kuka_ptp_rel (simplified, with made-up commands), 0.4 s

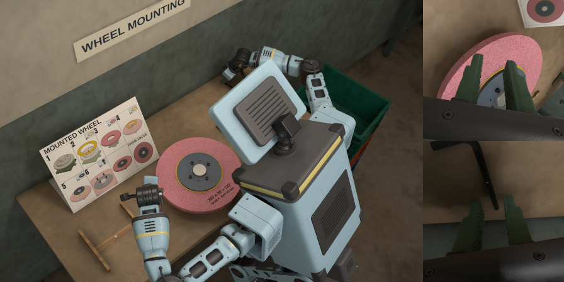R joints 112 56 -94 76 -100 59 -159, 649 -438 25, 37 0 -93, -3 100 -1, 24. L joints 111 85 -70 127 -78 64 -103, 449 303 193, 37 -46 -81, 45 -67 59, 25. Torso joints 373. Base. Camera -183 931 1733, 31 -49 -81, -79 -61 6

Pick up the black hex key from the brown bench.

R: PTP_REL {A1 -0.87, A2 -0.31, A3 -0.10, A4 -0.38, A5 -0.31, A6 -0.91, A7 0.14}
